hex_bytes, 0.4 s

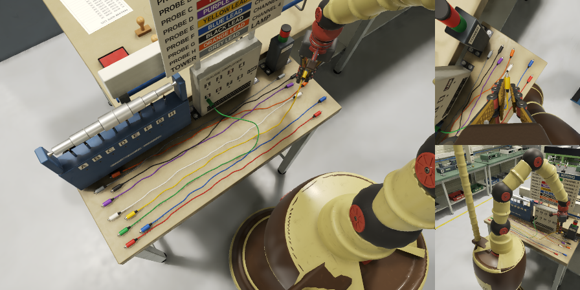R 300 813 605, 3 100 6, 94 -1 -35, 12. Camera 986, 2 92 40, 100 -2 0

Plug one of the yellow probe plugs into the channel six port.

5B953166483280244DFF6
